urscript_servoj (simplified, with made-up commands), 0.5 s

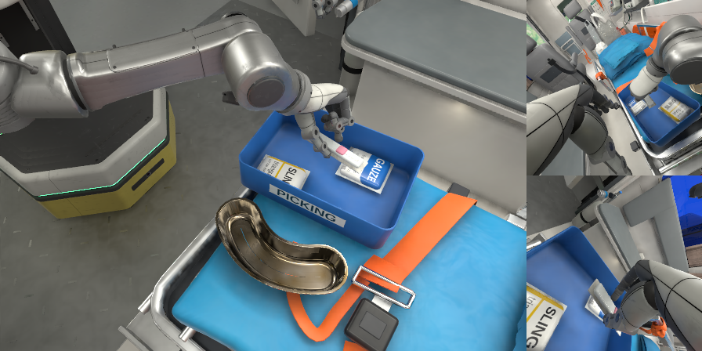R joints 73 16 -62 60 72 -47 -44, 812 97 548, 46 -2 -89, 2 100 -1, 14, tips 15 30 134, 17 72 135, 7 47 72, -11 45 64. L joints 60 53 -40 121 52 -98 65, 651 199 719, 0 0 -100, -100 0 0, 104, tips 9 10 133, 25 -112 135, 6 -113 135, -11 -113 131. Torso joints 343. Camera 959 -301 1055, -34 44 -83, 81 58 -2
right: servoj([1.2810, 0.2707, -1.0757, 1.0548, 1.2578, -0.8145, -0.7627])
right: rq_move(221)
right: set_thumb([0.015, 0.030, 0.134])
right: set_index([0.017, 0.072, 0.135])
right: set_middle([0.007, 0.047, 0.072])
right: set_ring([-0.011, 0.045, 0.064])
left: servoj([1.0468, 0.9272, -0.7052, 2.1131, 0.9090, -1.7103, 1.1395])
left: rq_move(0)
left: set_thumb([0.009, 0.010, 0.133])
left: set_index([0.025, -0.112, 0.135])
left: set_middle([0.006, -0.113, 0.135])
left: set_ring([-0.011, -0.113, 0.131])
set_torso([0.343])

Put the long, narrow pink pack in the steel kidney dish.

right: servoj([1.2840, 0.2855, -1.0671, 1.0681, 1.2726, -0.8330, -0.7643])
right: rq_move(255)
right: set_thumb([0.015, 0.034, 0.133])
right: set_index([0.017, 0.068, 0.134])
